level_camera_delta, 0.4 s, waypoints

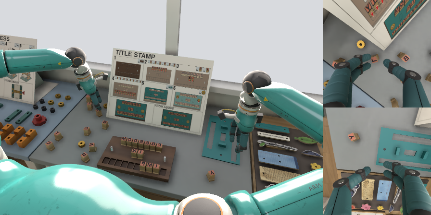R 257 547 495, 0 100 0, 10 0 99, 28, tips 0 -23 145, 12 22 147, -12 22 147. L -264 579 743, 14 98 13, 39 7 -92, 28, tips 0 23 145, 12 -22 147, -12 -22 146. Base. Camera 1451, 1 63 78, 100 -1 0

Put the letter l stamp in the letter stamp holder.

R500500500t500500500i500500500m500500500 L497508510502496498501t500500500i500500500m500500500 B500500500
